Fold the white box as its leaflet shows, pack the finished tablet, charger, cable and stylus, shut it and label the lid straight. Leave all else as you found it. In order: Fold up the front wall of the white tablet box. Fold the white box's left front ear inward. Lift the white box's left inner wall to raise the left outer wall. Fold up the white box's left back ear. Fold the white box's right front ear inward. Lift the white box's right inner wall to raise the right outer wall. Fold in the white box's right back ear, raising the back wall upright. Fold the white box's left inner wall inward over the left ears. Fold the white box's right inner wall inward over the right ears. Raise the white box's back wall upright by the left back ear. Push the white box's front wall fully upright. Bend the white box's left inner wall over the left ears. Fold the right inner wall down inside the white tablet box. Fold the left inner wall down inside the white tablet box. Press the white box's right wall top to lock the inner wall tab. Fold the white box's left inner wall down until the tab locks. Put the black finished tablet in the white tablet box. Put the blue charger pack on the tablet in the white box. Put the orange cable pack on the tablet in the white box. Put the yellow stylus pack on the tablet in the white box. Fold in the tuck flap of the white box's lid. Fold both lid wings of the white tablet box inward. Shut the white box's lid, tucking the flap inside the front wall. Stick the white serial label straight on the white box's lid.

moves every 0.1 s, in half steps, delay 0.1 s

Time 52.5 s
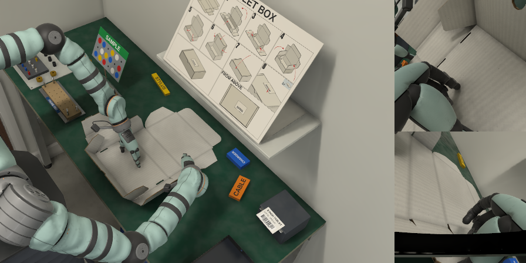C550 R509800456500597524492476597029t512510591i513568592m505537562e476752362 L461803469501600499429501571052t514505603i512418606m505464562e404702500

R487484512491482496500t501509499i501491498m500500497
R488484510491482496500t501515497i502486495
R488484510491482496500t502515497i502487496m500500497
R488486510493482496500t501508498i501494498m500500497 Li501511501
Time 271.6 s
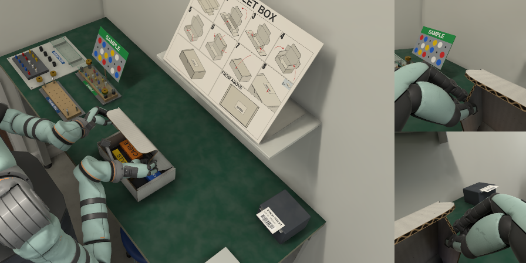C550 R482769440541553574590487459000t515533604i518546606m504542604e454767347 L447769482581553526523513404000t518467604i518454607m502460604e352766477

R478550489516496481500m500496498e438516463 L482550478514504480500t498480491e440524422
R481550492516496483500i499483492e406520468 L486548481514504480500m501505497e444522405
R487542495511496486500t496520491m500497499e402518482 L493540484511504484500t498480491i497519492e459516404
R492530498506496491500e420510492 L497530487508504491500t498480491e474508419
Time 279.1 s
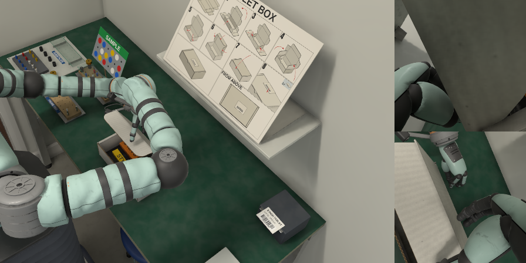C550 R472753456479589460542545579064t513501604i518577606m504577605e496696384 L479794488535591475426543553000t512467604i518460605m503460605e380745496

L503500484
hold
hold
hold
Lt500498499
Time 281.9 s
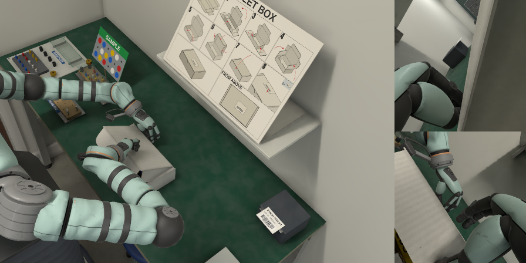C550 R463772448512597523546474585057t513504604i517573605m504573605e496724362 L480795485535590475426543552000t511467603i518460605m503460604e381746494

R505526505519500488500t502528495i500485498m500491498 Lt501497499
R505528505516502491500t501496500i500505500m500502500
R504530503514502493500t500492500i500506500m500504501
R500532500516500491500t500488500i500510500m500506501e486526491
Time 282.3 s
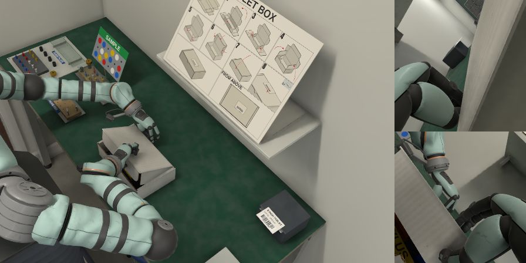C550 R464777449520591537543458580036t513516604i518564605m504566604e493731358 L480794484535590475426543553000t511467603i518460605m503460604e381746494

R497530495514500491500t499495500i500502500m500501500
R495520493503500496500t498495500i500502500m500503500
R497510495489500504500t497497500i500501500m500503500
R495506495482500509500i500502500
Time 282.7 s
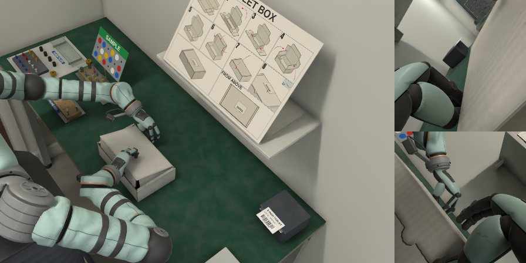C550 R463782448524587544542450576055t514504604i518572605m504571605e490736356 L480795485535590475426543552000t511467603i518460605m503460604e381746494

R495506495480500510500t497495500i500502500m500503500
R495506495475500513500t499494500i500503500m500504500e512476521
R495508493470500516500t500499500i500503500
R495508495468500516500t501501500i500503500m500503500
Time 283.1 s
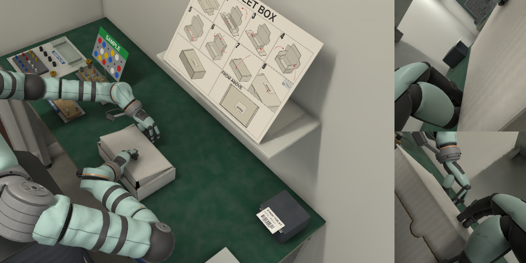C550 R462784447516594530545466583063t512500604i518575605m504576605e492733359 L480795485535590475426543553000t511467603i518460605m503460604e381746494

R496508497470500516500
R498506500474500515500
R498504500479500512500m499499501
R498506500489500506500i500499500m499498501
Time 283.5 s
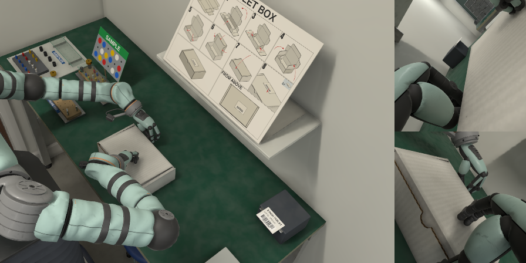C550 R461786446505600509547490587065t512501604i518578605m504580605e494728364 L480795485535590475426543552000t511466603i518460605m503460604e381746494

R498508498496500501500m500497501
Rm500497501
Rm500496501
Rm500495501
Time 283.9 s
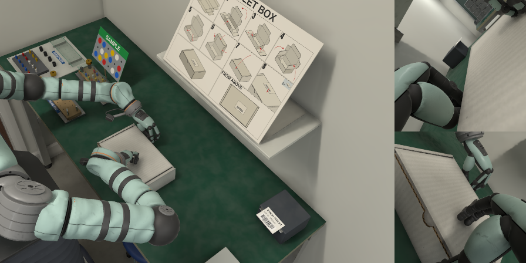C550 R461787446503600504548495588065t512501604i518578605m503580605e494727366 L480795485535590475426543553000t511466603i518459605m503460604e381746494

hold
R498508498m500494502
R498510498
R498512498i500500501 Li500501500
R499514496m501494502 Lt501497500
Rm501494502
Ri500499500m501493502
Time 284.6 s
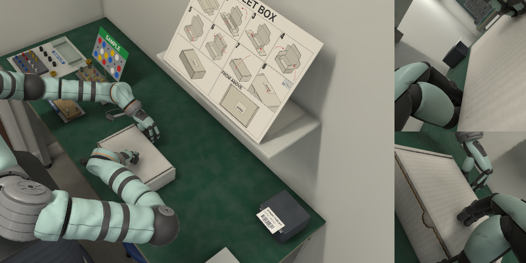C550 R461787446503600505547494588065t512501604i518578606m503579605e494727366 L480795485535590475426543553000t512466603i518459605m503459605e381746494

hold
Ri500499499 L500498500
Li499502499
Rm500493501
R496514497i500501500e487536485 Lt501497499
Rm500492501e466574465
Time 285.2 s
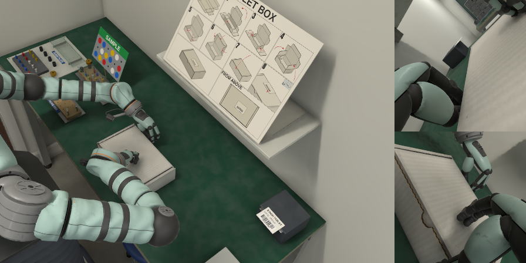C550 R461787446504600506548493588064t512501604i518576605m504579605e494727366 L480795485535590475426543553000t512466604i518459605m503459605e381746494

Rm501493502e450590457
Rm501493502e435592458
Re424590464
Re416586472
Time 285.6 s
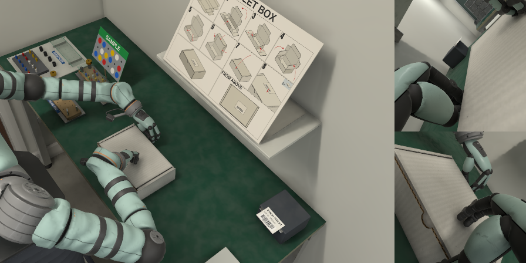C550 R461787446503600505547494588064t512501604i518577605m503578605e484745357 L480795485535590475426543553000t512465604i518458605m503459605e381746494

Rm501492502e406582481
Re396574489
R499512496t500503500i500497500m501493501e393564496 L500496500502500500500t501498499
R510486482500502498500t500508500i500492500m501491500e427538487 L498474510509504508500t500504501i500495502m500494502
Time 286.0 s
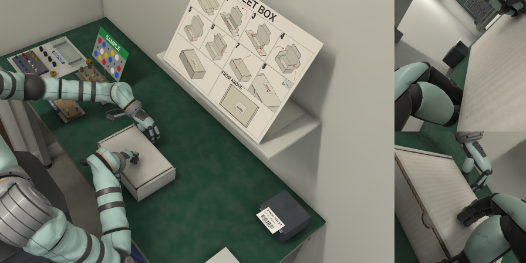C550 R461787446503600506547493588064t512501604i518577605m503578605e464762353 L480795485535590475426543553000t512465604i518458605m503459605e381746494

R528454465508506491500t500513500i500487500m500488500 L496446522515510517500t500520502i502479503m499479503
R552448454515508487500t500513500i500487500m500489499 L486434520518512522500t500532501i502470502m500465501
R569466443517510485500t500511500i500489500m500489499 L471436510520512522500t501530500i499472499m501472499e495448542
R578482438517510485500t500505500i500497500m500497500 L454446497520514522500i498480497
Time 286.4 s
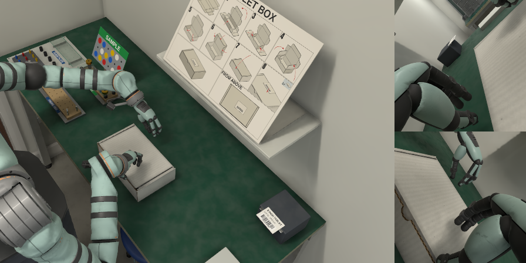C550 R467780440509599512550485585041t513512604i518565605m503567606e457766345 L478786488524596483426529560028t512481606i519441608m502440608e382738501

R580492439517508485500t500498500m500499500 L442460486520514522500m501492499
R582496439518508483500t500502500i500498500m500497500 L435470478519512524500m500495499
R582496441518508483500t501509498i500493499m500496499 L433474476519512524500
R581496443517508485500t500501500i500499500m500499500 L445480480514512519500
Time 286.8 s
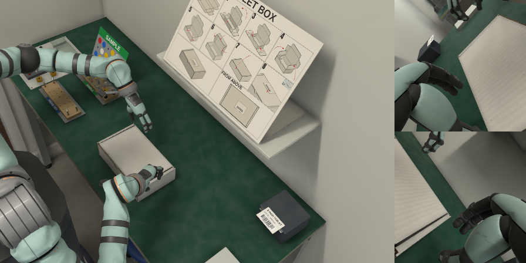C550 R486777428521595524553468579033t513516604i518561605m504562605e460758326 L466777487506600497429507570066t513500605i518421605m504422606e377728509

R582496441517508485500t500503500i500499500m500499500 L460486486509508514500
R581496443517508485500t501513497i499492498m500495499e490472449 L477490491505504507500
R581498445518510483500t500501500i500499500m500499500e486480460 L491494496502502502500
R582500448518510483500t500497501i500502501e481492474
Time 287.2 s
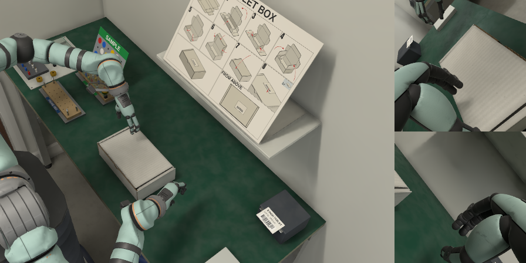C550 R505777415532588535553453571022t513523604i518557605m504559605e459751312 L457774484496600506433493574067t513501605i517421605m503421605e374723513

R584502448519508486500
R585506452519508486500
R587506455518510483500i500501500
R587506457518510483500
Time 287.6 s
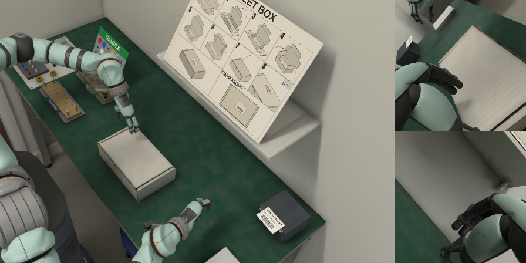C550 R524777404544578544550438560025t513521605i518558606m504559605e456750308 L457774484495600506433493574067t513501605i517421605m503421605e374723513

R587508457517508485500
R586508459517508485500
R586508459520510484500
R589510465520510484500 L498498500
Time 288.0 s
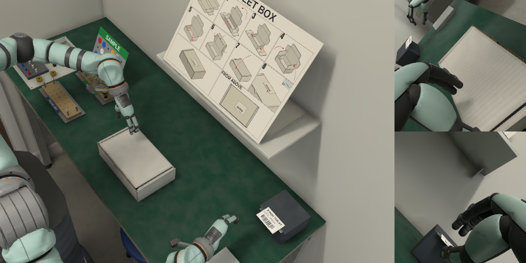C550 R544779394555566551546425548026t513520605i518559605m504559605e455755314 L457774484495600505433493574067t513501605i517421605m503421605e374723513

R589514473517510485500
R571516494515508489500
R544516513510506492500
R521510517505504495500
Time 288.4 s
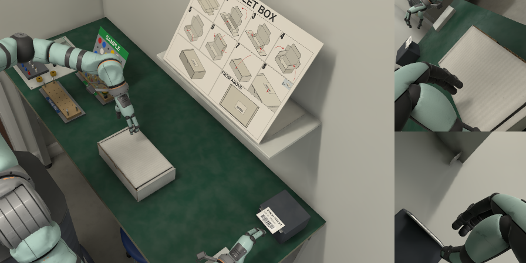C550 R563783389565553555540415534026t513520605i518559605m504559605e463758329 L457774484495600506433493574067t513501605i517421605m503421605e374723513

hold
hold
hold
L498498500
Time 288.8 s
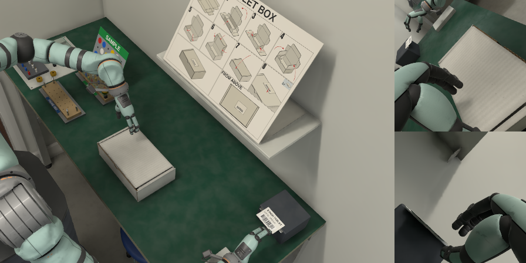C550 R566784391567550555538413532026t513520605i518559605m504559605e465758335 L457774484495600505433493574067t513501605i517421605m503421605e374723513

hold
R498496502
R497494504 L498498502
hold
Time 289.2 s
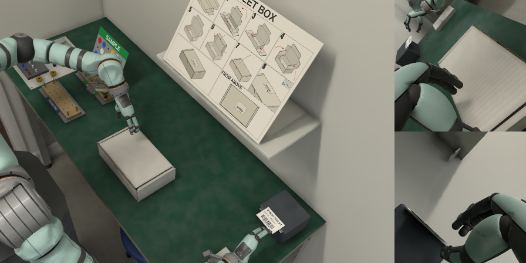C550 R566784391567550555538413532026t513520605i518559605m504559605e465758335 L457774484495600505433493574067t513501605i517421605m503421605e374723513

L498498500
hold
hold
R512500511
R526506522
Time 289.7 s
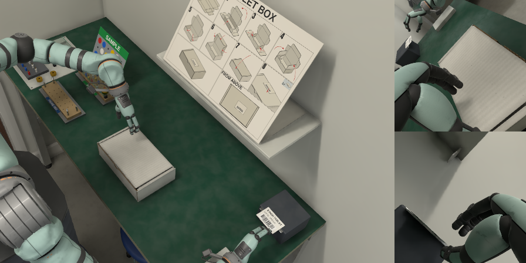C550 R566784391567550555539413532026t513520605i518559605m504559605e465759335 L458774484495600505433493574067t513501605i517421605m503421605e374723513

R529506526
R526502524
R519500518
R512496511
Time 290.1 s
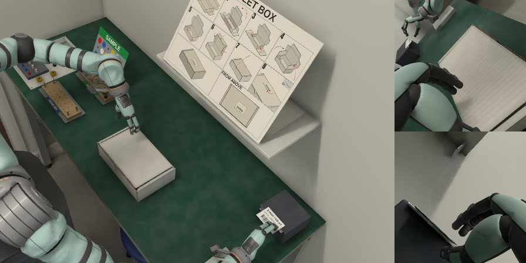C550 R573786396567550556538413532026t513520605i518559605m504559605e473755344 L458774484495600505433493574067t513501605i517421605m503421605e374723513

hold
hold
Rt500504500i500497500m500498500
R498496502t500506500i500495500m500496500
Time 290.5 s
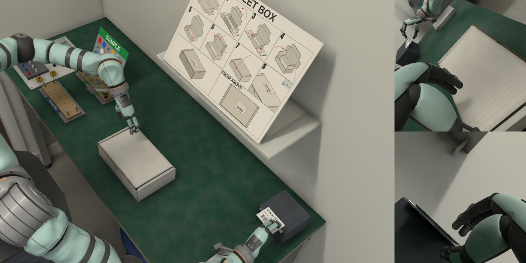C550 R575786398567550555538413532026t513520605i518559605m504559605e475753346 L458774484495600505433493574067t513501605i517421605m503421605e374723513

Ri500495500m500496500
Rt500505500i500494500m500496500
Rt500505500i500494500m500496500
Rt500505500i500494500m500496500
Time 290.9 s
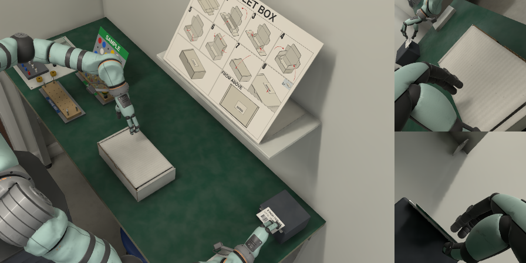C550 R575786398567550555538413532015t513526605i518553606m504555605e475753347 L458774484495600505433493574067t513501605i517421605m503421605e374723513

Rt500505500i500494500m500496501
Rt500505500i500494500m500496500
Rt499505500i500494500m500495500
Rt499505500m500494500
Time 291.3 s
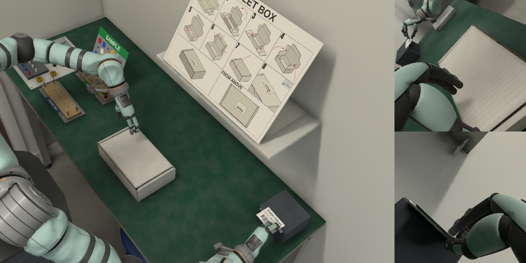C550 R575786398567550555539413532004t513532605i518546606m504550606e475753347 L458774484495600505433493574067t513501605i517421605m503421605e374723513

Rt500503500i500498499m500495500
Rt500503499i500497499m500499500
Rt501511496i499490497m500498498
Rt502520491i498484493m500495496
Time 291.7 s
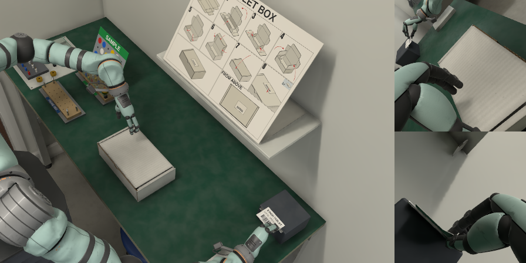C550 R575786398567550555538413532000t513534605i518545606m504545606e475753347 L457774484495600505433493574067t513501605i517421605m503421605e374723513

Rt503525488i498480491m500493496
R498492500497500504500
R496488499495500505500t502523489
R496482499494500507500t503522489
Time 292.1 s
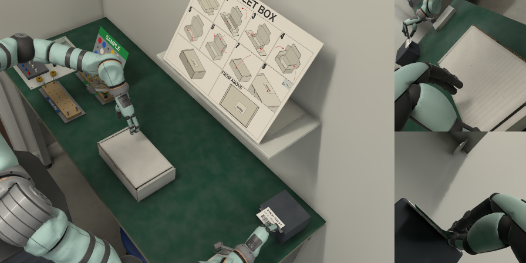C550 R575786398566551555539414532000t513537604i518544606m503545605e475753346 L458774484495600505433493574067t513501605i517421605m503421605e374723513

R498480502494500507500m501493496
R499478504494500507500
R499480506494500507500
R496476509493500505500
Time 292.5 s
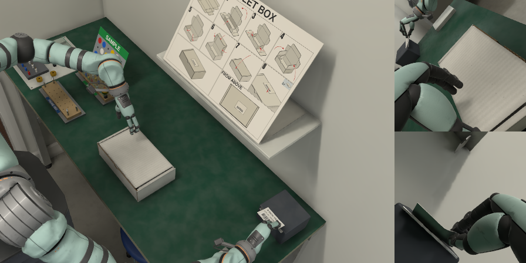C550 R575783398563557553544418536000t512537604i517544606m503545605e474753341 L458774484495600505433493574067t513501605i517421605m503421605e374723513

R494474511495500505500
R491472513494500507500
R491470514494498507500
R489468512
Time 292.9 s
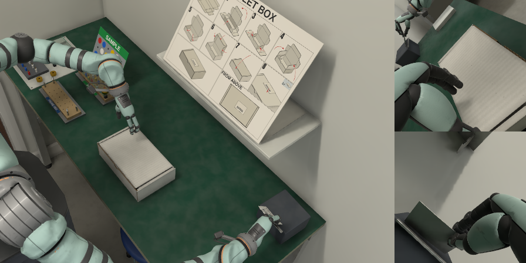C550 R574778401560562550548422539000t512537604i517544606m503545605e474752336 L458774484495600505433493574067t513501605i517421605m503421605e374723513

R487466512
R485462511500500500500
R486462507
R489476504
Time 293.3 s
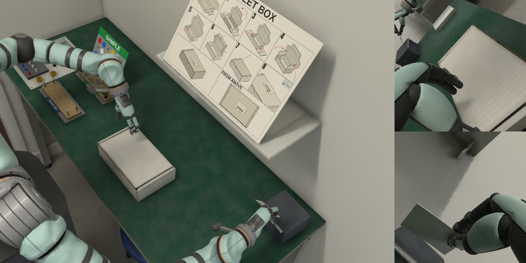C550 R572772403559564549549423541000t512537604i517544606m503545605e475749332 L458774484495600505433493574067t513501605i517421605m503421605e374723513

hold
R498494500
hold
R498496500
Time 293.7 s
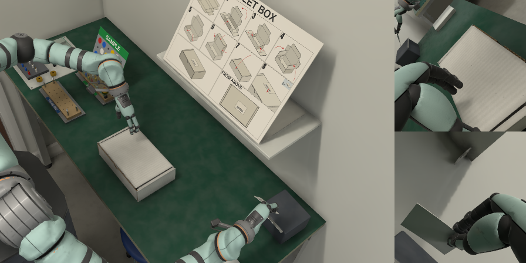C550 R571769404559564549549423541000t512537604i517544606m503545605e475749330 L458774484495600505433493574067t513501605i517421605m503421605e374723513

hold
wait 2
R495496503 L498498502500502500500
R480492518 L497498504500506500500
R459486532e488510498 L497500505502508500500
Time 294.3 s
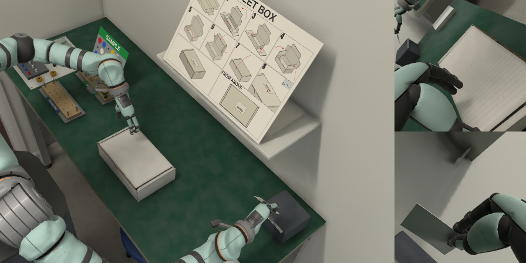C550 R571769404559564549549423541000t512537604i517544606m503545605e475749330 L458774484495600505433493574067t513501605i517421605m503421605e374723513

R434486544e480516490 L494500509502514500500
R412488551503500496500e469524490 L493500513502518500500
R402494549505498495500e458534495 L496500511502514502500
R399494545505496495500e448540504 L496500507500510502500
